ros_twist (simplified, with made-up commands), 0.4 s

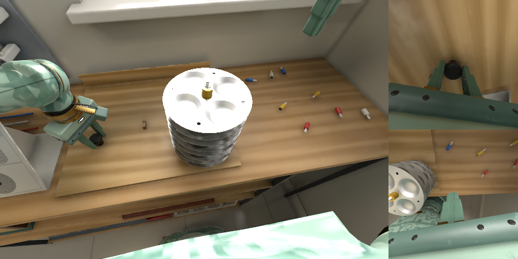R 433 -260 312, 0 1 -100, 18 -98 -1, 0. L 456 234 35, 1 1 -100, -86 50 0, 32. Base. Camera 179 -12 439, 54 -9 -84, -17 -99 0

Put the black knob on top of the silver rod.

right_twist: {linear: {x: 0.000, y: 0.000, z: 0.000}, angular: {x: 0.00, y: 0.00, z: 0.00}}
right_gripper: {position: 0.000}
left_twist: {linear: {x: -0.006, y: -0.026, z: 0.087}, angular: {x: 0.00, y: 0.00, z: 0.10}}
left_gripper: {position: 0.021}
cmd_vel: {linear: {x: 0.000, y: 0.000}, angular: {z: 0.000}}
